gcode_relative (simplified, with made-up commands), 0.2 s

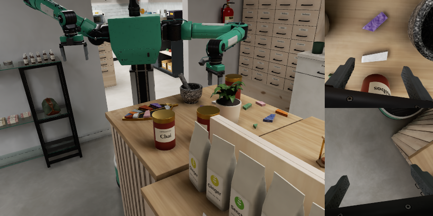R 392 -310 289, 0 0 -100, 0 100 0, 110. L 474 434 117, 0 0 -100, -94 -35 0, 83. Base. Camera 1763 156 581, -91 -1 -41, 2 100 -5

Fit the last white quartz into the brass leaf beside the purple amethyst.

T2 G91 G1 X0.4 Y13.7 Z-32.9 A0.1 B0.0 C2.9 S83.4
